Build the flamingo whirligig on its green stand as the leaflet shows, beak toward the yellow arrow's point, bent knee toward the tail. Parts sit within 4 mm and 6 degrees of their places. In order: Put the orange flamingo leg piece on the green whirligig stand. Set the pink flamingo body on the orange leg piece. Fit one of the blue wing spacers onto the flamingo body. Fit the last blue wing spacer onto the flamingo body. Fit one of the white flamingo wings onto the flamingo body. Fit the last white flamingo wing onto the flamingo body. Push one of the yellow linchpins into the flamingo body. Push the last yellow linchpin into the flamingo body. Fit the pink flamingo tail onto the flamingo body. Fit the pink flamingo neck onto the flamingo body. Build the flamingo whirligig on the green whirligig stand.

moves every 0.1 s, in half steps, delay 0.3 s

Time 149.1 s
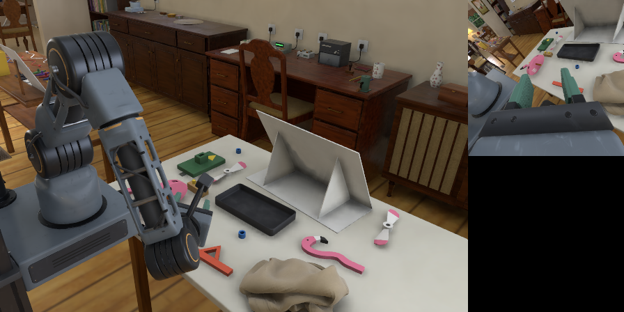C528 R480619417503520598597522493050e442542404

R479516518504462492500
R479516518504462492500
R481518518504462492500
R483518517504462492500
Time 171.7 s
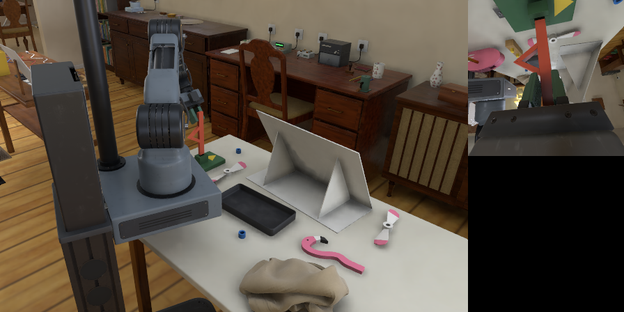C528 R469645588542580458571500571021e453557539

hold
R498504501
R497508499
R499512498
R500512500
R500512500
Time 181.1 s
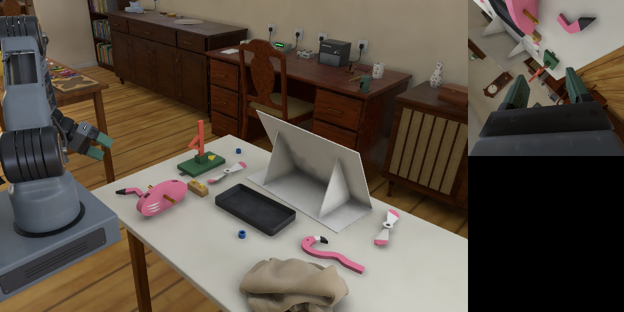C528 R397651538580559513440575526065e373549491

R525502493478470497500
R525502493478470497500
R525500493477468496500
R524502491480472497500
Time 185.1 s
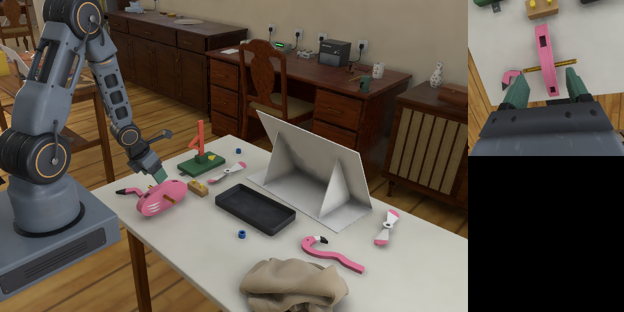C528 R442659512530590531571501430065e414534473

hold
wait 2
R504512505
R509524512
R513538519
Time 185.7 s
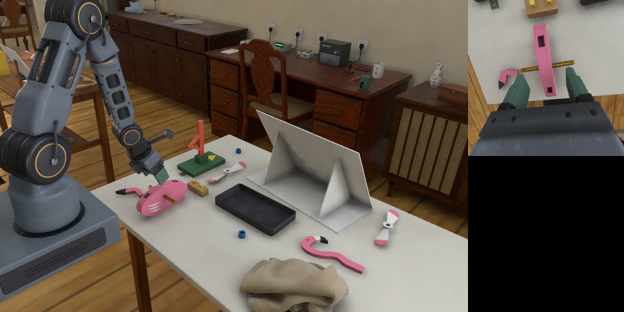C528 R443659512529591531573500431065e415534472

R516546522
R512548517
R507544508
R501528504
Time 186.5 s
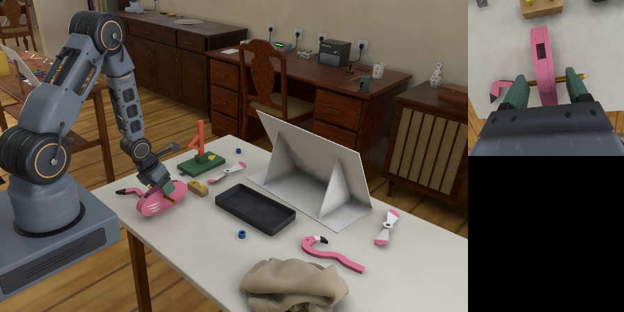C528 R446673517529591531572500431065e422545484

R500500500500500500460
R500500500500500500460
R500500500500500500460
R500500500500500500460
R500500500500500500460
R500500500500500500460
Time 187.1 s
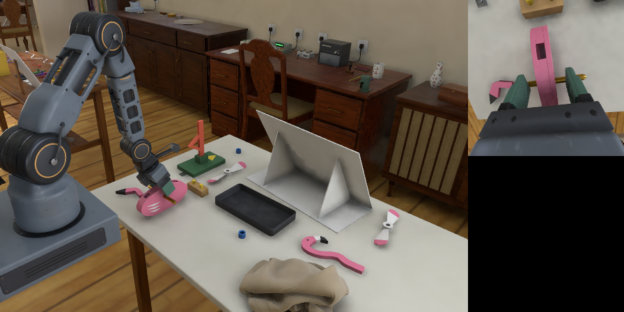C528 R446673517529591531572500431059e422546484

R500500500500500500464
hold
hold
hold
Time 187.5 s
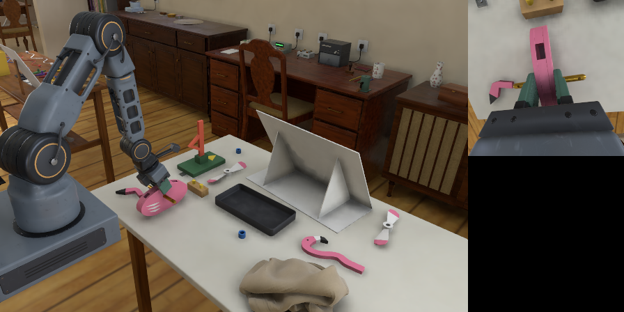C528 R446673517529591531572500431029e422546484

R500492500
R500478500
R500458500
R499444498
R500446500
R500462500
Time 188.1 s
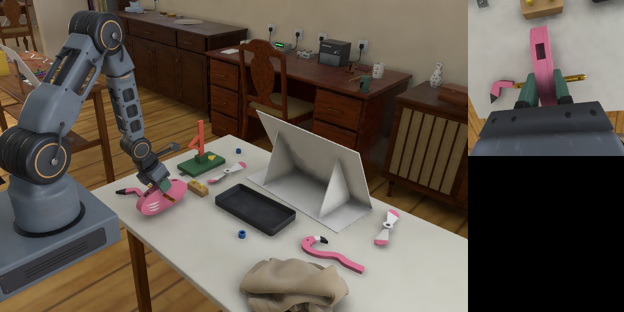C528 R446671517529591531572500431029e421544483

R500480500
hold
R500496500
hold
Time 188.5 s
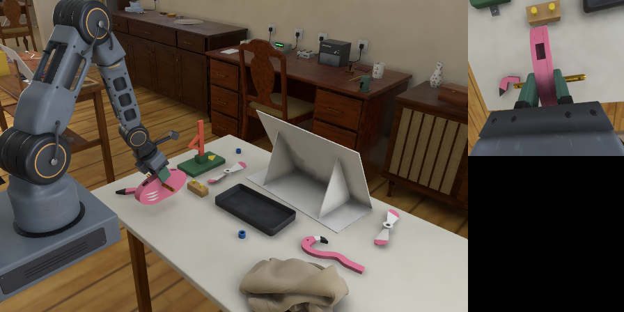C528 R446661516529591531573500431029e417537475

hold
hold
R503494508502500499500
R506488517503502497500
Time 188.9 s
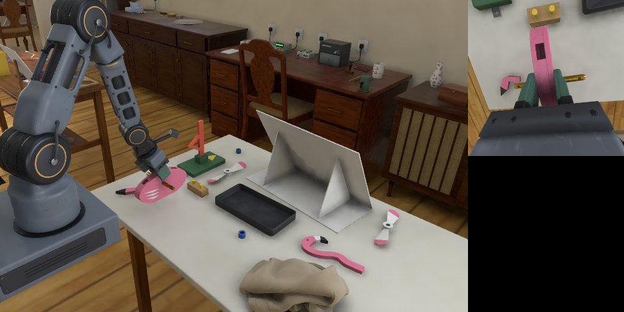C528 R446660517529591531572500431029e417536475

R510480528504502494500
R511474536504502494500
R511468543504502494500
R510466545505504492500
R511466547505504492500
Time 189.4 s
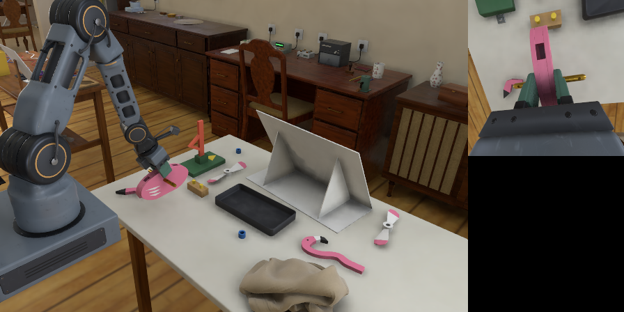C528 R447658520531589532572500430029e416536475

R511466547504504492500
R511462549504502492500
R512460551505502492500
R515456552506504494500
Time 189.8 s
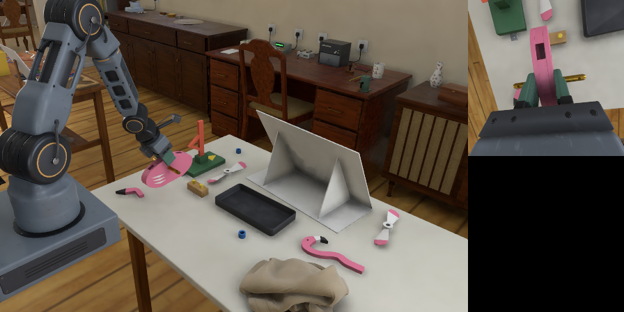C528 R450652529537586534570499429029e413535475

R515452554504504494500
R519448557504504492500
R520446561504504492500
R521444565
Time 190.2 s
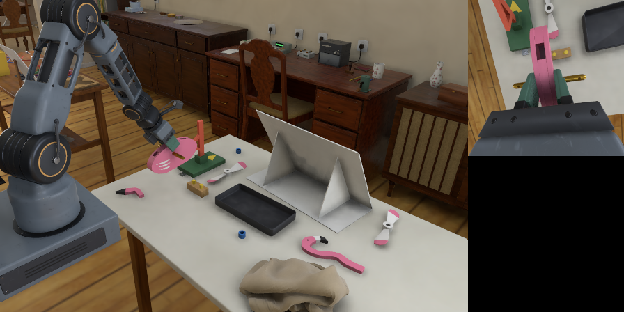C528 R452644540542583536568497427029e411535475

R522442566501504497500
R521442571500504500500
R521444575499502503500
R522452577496500506500
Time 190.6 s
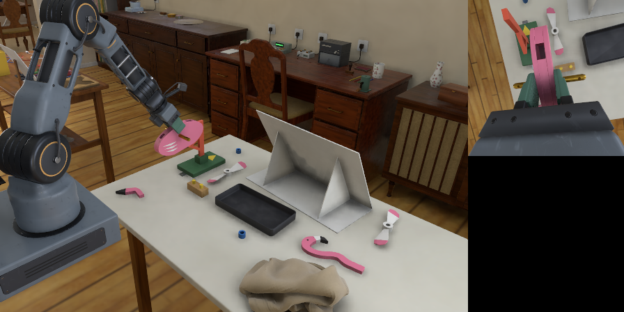C528 R456633552546581537566496425029e411535476

R521458582495498508500
R517470583493496511500
R514480580493494511500
R512490574496494512500
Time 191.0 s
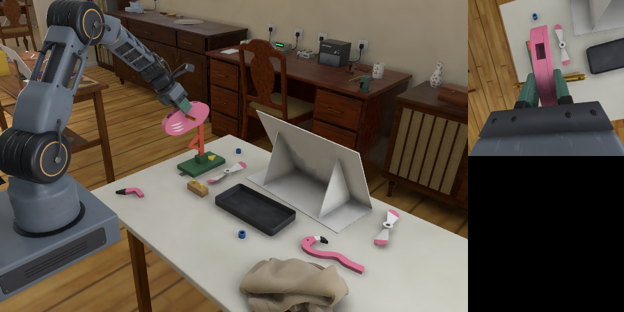C528 R461622568545582534565496424029e412540482

R508498569498494511500
R505506554499494509500
R502508542500496506500
R503506525499498504500
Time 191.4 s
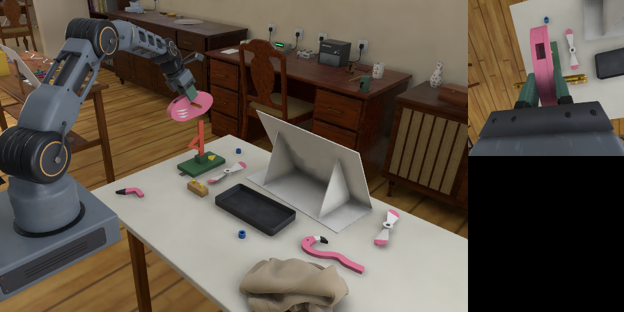C528 R464618584536588531568498426029e417552493

R502502512
R501500504
hold
hold
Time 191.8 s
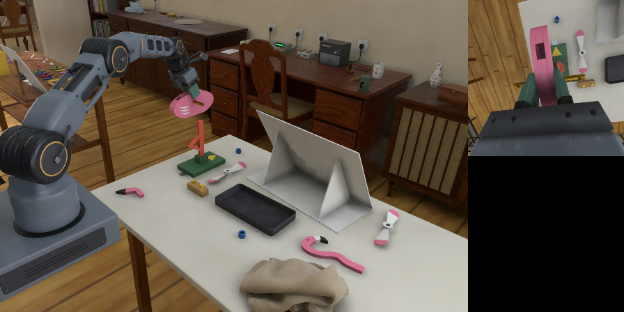C528 R465620593530590531570501429029e419564500

R500496500
hold
hold
hold
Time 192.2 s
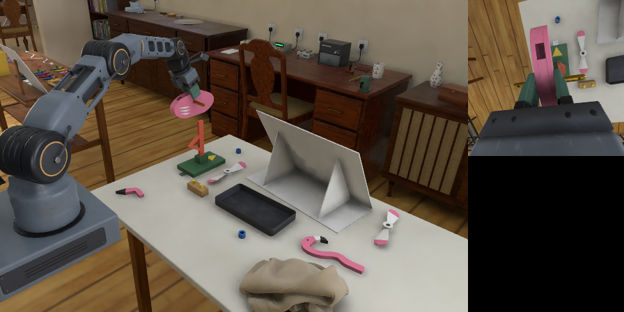C528 R465620594530590531570501429029e420565500

R509500490501500502500
R518500481
R530502470
R531506468
R525506474
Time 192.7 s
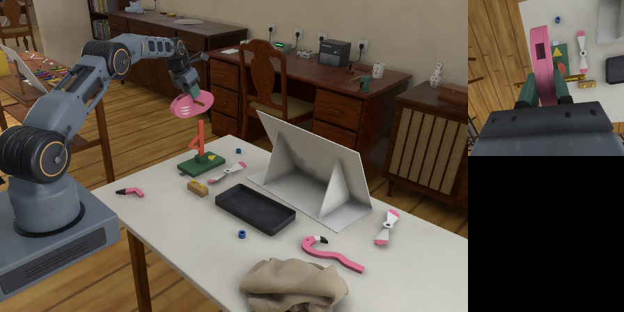C528 R466620594530590531570501429029e420565500

R514504484
R506500494
hold
hold
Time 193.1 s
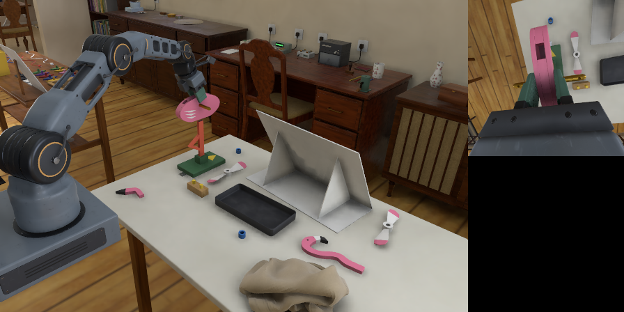C528 R471622588529590531570502429029e422561497

hold
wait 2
R498502501502498499500
R498506501
R499508498
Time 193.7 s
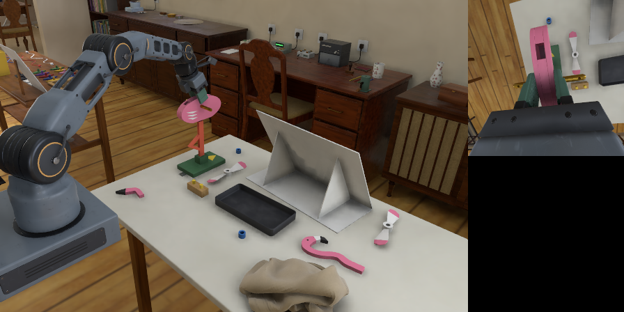C528 R472622587530590531570501429029e423560496

R499508498
R500510500
R500510500
R500510500
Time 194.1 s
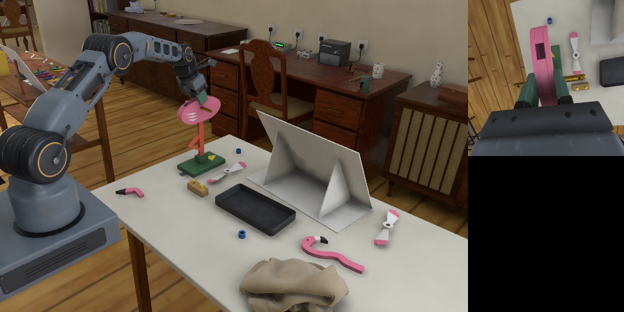C528 R472624587530590532571502429029e423560496

R499508498
R499510498
R500510500
R500510500
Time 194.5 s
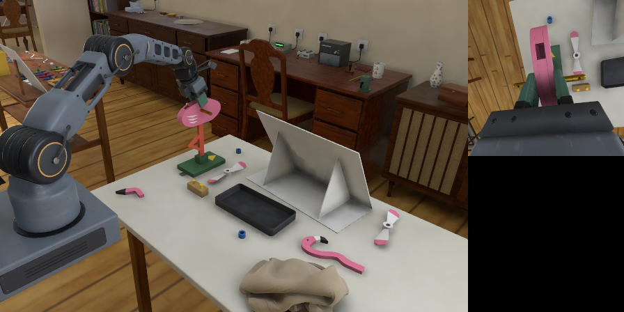C528 R472626587530590532571502429029e423561497

R500508500
R499508498
R499510498
R500510500
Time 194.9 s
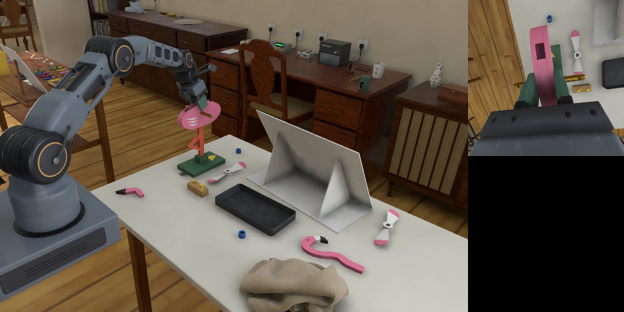C528 R472628587530590532571502429029e423562497

R500510500
R500508500
R499498498
R500498500
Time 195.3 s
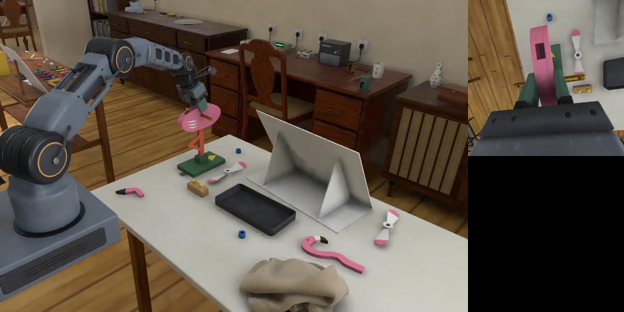C528 R472631587530590532571502429029e423563497

hold
hold
hold
hold
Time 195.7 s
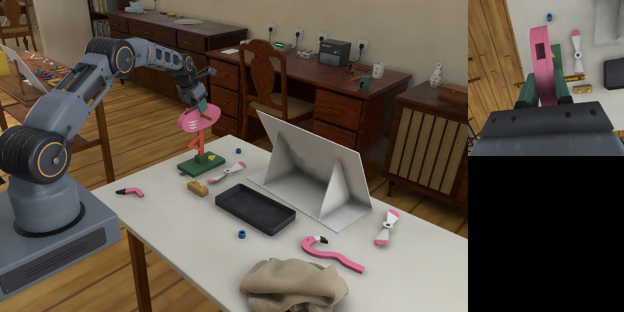C528 R472631587530590532571502429029e423563497

R500500500500500500516
hold
hold
hold
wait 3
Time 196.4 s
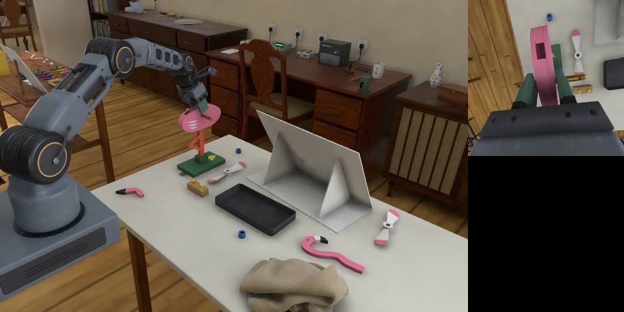C528 R472631587530590532571502429039e423563498

hold
hold
hold
hold
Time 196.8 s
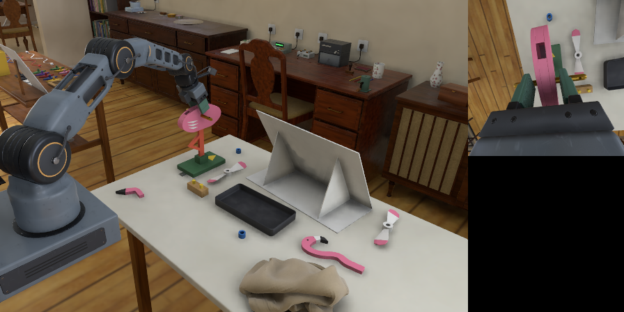C528 R472631587530590532571502429045e423563498

hold
R500480500
R501460496
R508440480499500498500
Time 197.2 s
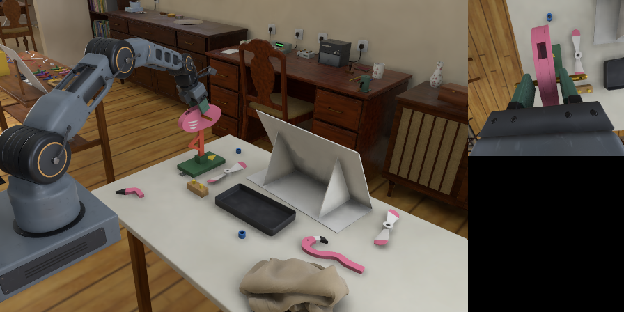C528 R472631587530590532571502429045e423563497

R515438460501500496500
R527460433500498494500
R534496411500498489505
R537528402500498489500
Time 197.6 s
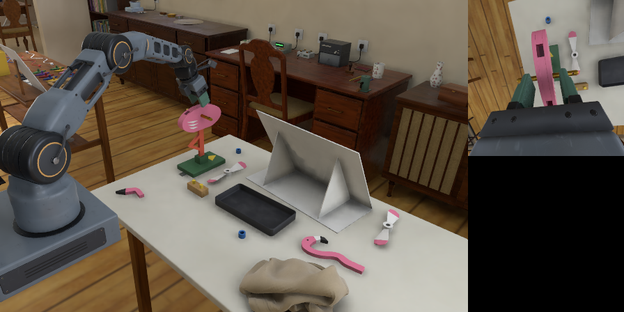C528 R473622585531590532571501429045e423559495

R534544405500498489500
R532554407498496490500
R531560410498496490500
R531562410499496492500
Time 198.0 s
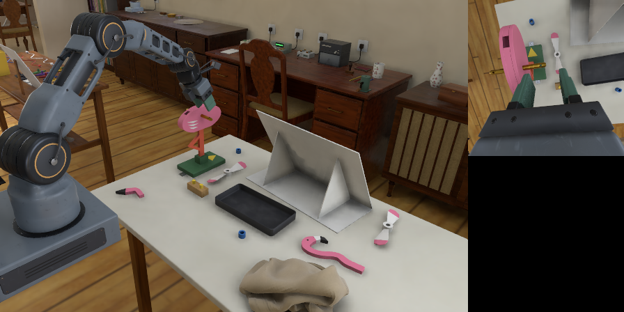C528 R480623567536587533572496430045e422546484

R531562410502494495500
R530560408503494497500
R530558408501494497500
R529556409501494497500
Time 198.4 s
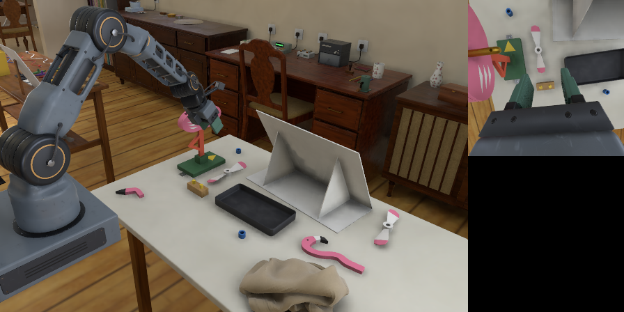C528 R486635548541585534573491432050e425542478

R529554409504492499500
R529554404504492501500
R531552404503492503500
R532550406503490503500
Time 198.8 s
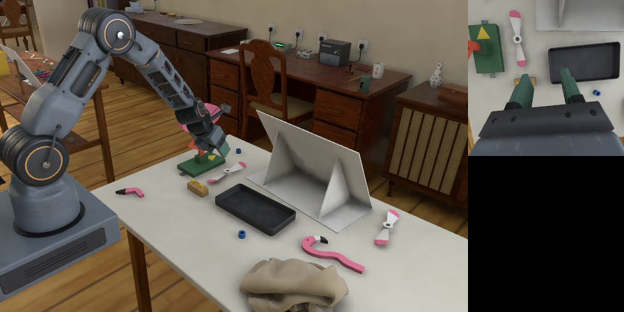C528 R493647528541583538576491436050e431542472

R530548406505490502500
R529548404505492502500
R529548404504492505500
R528548402504492505500
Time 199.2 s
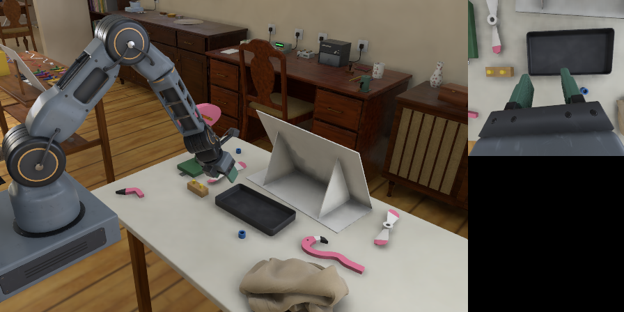C528 R499658508537582543581494441050e441545465

R525546406505492502500
R521542416504492501500
R516534433503494501500
R510522456501496502500
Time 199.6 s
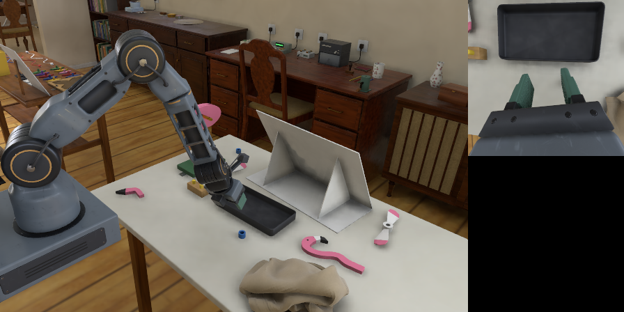C528 R505668488532582548584498446050e452551454

R504512477
R501504491500500500500
hold
R500500500
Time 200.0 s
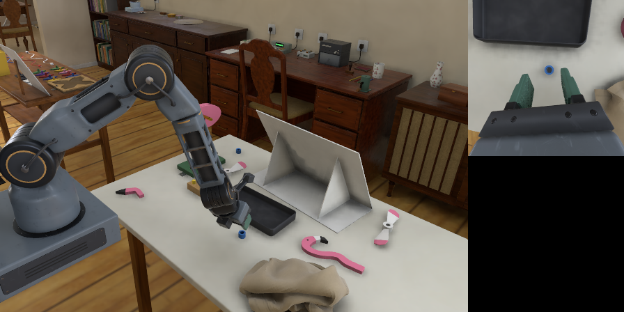C528 R508675475529581551587500450050e459557445

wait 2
R505508509
R511518517
R517534528
R520542531
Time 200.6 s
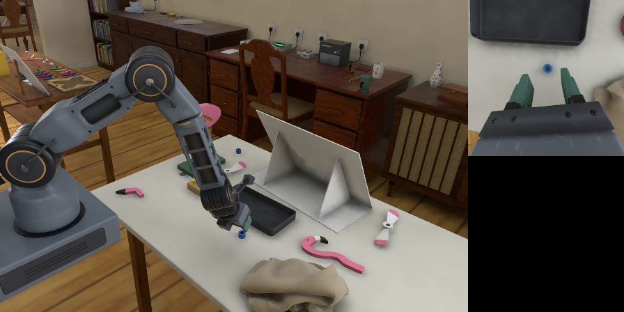C528 R508675475529581551587500450050e459557444

R515546524
R509540514
R504528505
R501514502
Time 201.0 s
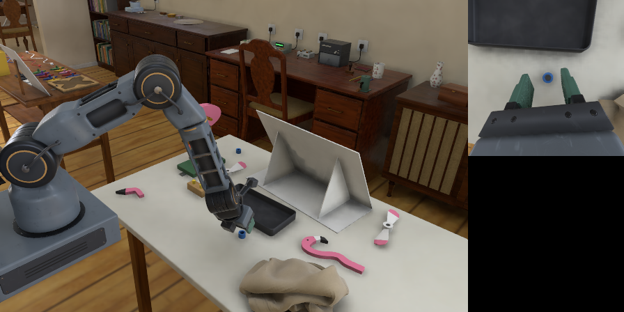C528 R511681480529581551587500450050e462564448

hold
hold
R500500500
hold
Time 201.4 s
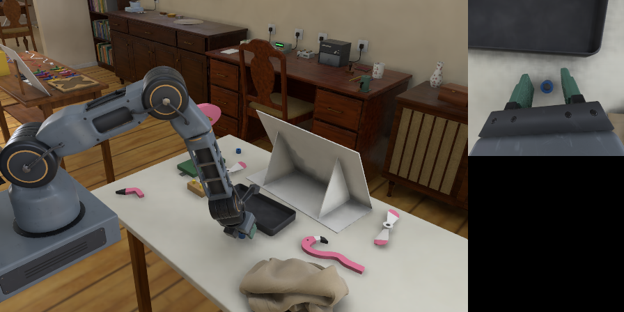C528 R512688482529581551587500450050e465569449

R500500500500500500460
R500500500500500500460
R500500500500500500460
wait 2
R500500500500500500460
hold
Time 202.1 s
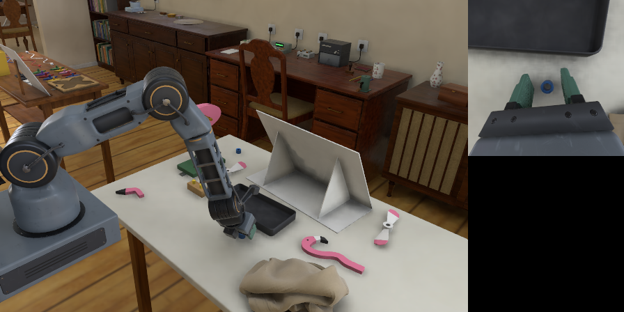C528 R512688482529581551587500450045e465570449

hold
R500498500
R500486500
R500472500
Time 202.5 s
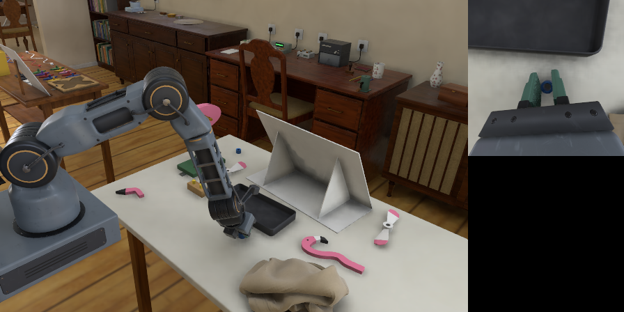C528 R512688482529581551587500450021e465570449

R500458500
R500450500
R500458500
R500474500
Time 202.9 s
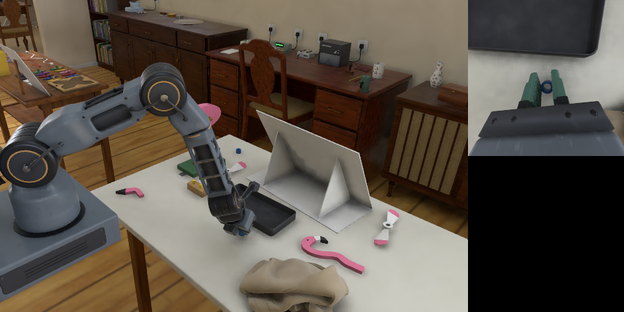C528 R512684482530581551587500450021e464567449

hold
hold
R501500502
hold
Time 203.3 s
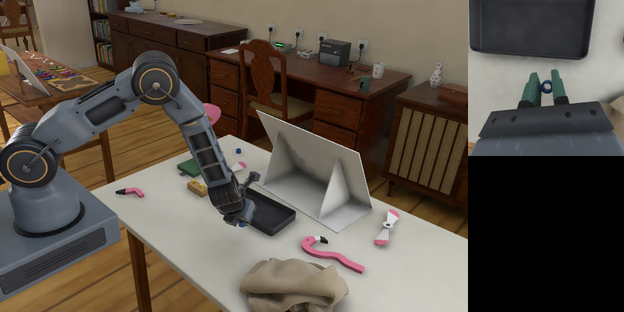C528 R512677482529581551587500450021e460561448

hold
hold
R496496512505498502500
R492492526512498504500
R486488543520496508500
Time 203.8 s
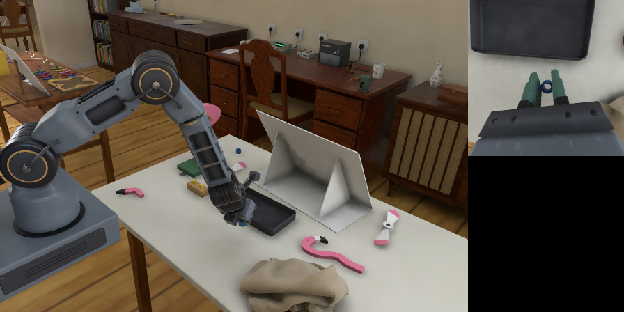C528 R512676482529581551587500450021e460560448

R481484558526494512500
R478480568531492514500
R477478572533492516500
R478476574534492517500
